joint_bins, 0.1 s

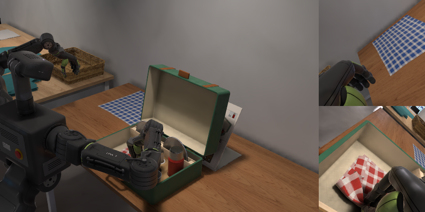R joints 76 85 -77 121 117 -65 -51, 338 -270 40, 0 0 -100, 16 99 0, 0, tips 16 30 124, 20 45 124, 4 46 125, -12 47 122, -28 49 109. L joints 123 63 -96 99 92 -79 27, 499 311 245, -1 1 -100, -99 17 1, 50, tips 15 -14 125, 21 -79 125, 4 -79 125, -13 -80 122, -28 -82 109. Torso joints 285. Base. Camera -696 -1196 1021, 71 54 -46, 61 -79 1

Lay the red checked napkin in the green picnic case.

128 128 128 128 128 128 128 0 128 128 128 128 128 128 128 128 128 128 128 128 128 128 128 128 128 128 128 128 128 128 132 128 128 128 128 128 128 128 128 128 128 128 128 128 128 128 128 128 128 128
